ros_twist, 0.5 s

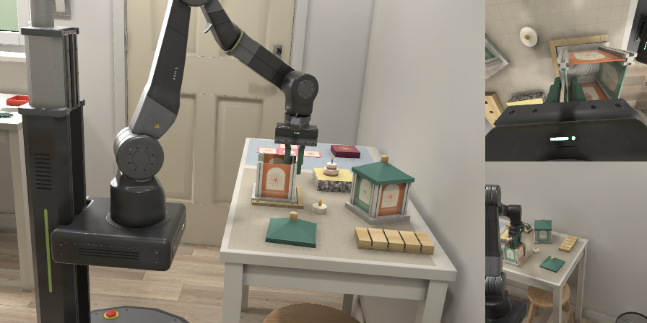R 462 84 85, 0 0 -100, -100 2 0, 20. Base. Camera 377 -1236 517, -4 95 -30, 100 6 6

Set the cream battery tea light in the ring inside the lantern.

twist: {linear: {x: 0.024, y: -0.027, z: 0.120}, angular: {x: 0.00, y: 0.00, z: 0.32}}
gripper: {position: 0.056}
cmd_vel: {linear: {x: 0.000, y: 0.000}, angular: {z: 0.000}}
